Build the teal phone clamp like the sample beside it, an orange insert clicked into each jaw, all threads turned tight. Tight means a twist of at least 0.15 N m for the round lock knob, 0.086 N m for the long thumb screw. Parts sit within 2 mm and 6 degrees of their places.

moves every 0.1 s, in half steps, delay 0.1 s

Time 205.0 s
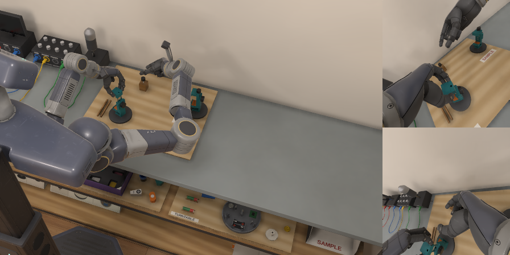C550 R467802576414549512532533589030t514515624i515578625m507543574r490540566l479539560e503771467 L437816559519597485440500420030t516476624i524432625m506430625r490457556l478459551e384808487

L498522498
L498520498
L496520498
L498518498
L498510498
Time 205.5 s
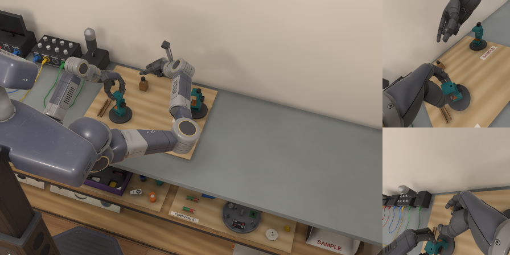C550 R467802576414549512532533589030t514515624i515578625m507543574r490540566l479539560e503771467 L437822559519597485440499420030t516476624i524432625m506430625r490457556l478459551e381810486

hold
hold
L498508498
L498512498
L498512498
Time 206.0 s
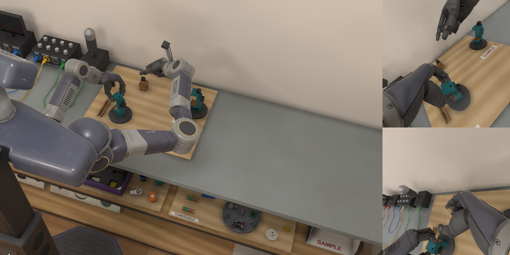C550 R467802576414549512532533589030t514515624i515578625m507543574r490540566l479539560e503771467 L437823559520597485440500420030t516476624i524432625m506430625r490457556l478459551e380811486

L498512498498500502500
hold
hold
Rt500499500i500502500m500500501
Rt500494501i502509501m499501512
Rt500484501i505516501m498510532
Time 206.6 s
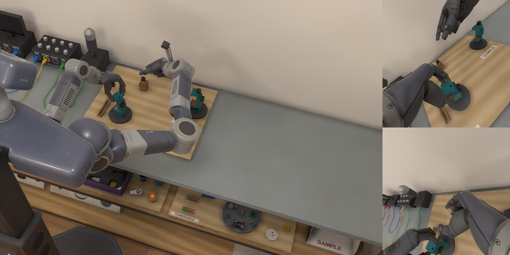C550 R467802576414549512532533589031t514515624i515578625m507543574r490540566l479539560e503771467 L437823559519597485440500420030t516476624i524432625m506430625r490457556l478459551e380811486

Rt501477499i506521499m499538546
Rt501480498i506518498m501559536
Ri504511498m502545516
Rm501528502
hold
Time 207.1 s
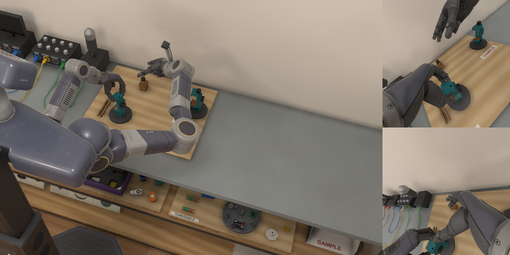C550 R467802576414549512532533589096t515489623i523606624m506596626r490540566l479539560e503771467 L437823559519597485440500420030t516476624i524432625m506430625r490457556l478459551e380811486

Lt500482495i498506499m500510497
hold
R498502504502496494500t500512501i501491500m500492499 Lt500491498i499503499m500505498
R494506510503492486500t500516501i501488500m500488499 Lt501500500i501500500m499500500
R491512518505486476500t500514501i500488500m500489500 Lt500501500i501498500m500499500
